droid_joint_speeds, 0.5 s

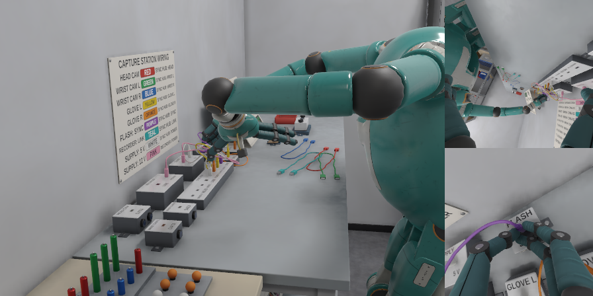R joints 80 56 -86 67 -114 33 -17, 711 -312 868, 65 4 -76, -33 -89 -33, 0, tips 0 -7 143, 12 13 147, -12 1 142. L joints 50 84 -40 91 -43 82 24, 411 301 999, -14 -73 -67, 96 6 -26, 126, tips 0 101 126, 12 -102 129, -12 -102 128. Torso joints 478. Base. Camera 207 1374 1275, 24 -94 -24, -97 -24 -3

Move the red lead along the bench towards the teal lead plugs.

[0.02, 0.13, 0.01, 0.23, -0.09, 0.08, 0.13, 0.80, 0.000, -0.014, 0.003, 0.000, 0.014, 0.002, 0.000, 0.012, 0.000, 0.00, -0.01, -0.01, -0.01, 0.00, 0.00, 0.00, 0.00, 0.000, 0.000, 0.000, 0.000, 0.000, 0.000, 0.000, 0.000, 0.000, 0.001, 0.000, 0.000, 0.000]
